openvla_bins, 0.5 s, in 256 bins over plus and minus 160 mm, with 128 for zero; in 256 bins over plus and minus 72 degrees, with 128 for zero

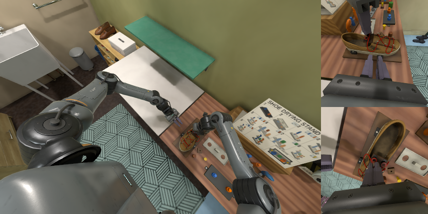R 257 175 773, 0 41 91, 99 15 -7, 5. L 143 126 802, 64 69 35, -71 70 -9, 15. Base. Camera 922, 0 -41 -91

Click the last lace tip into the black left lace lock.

128 134 143 128 128 128 1 128 128 128 128 128 128 40 128 128 128
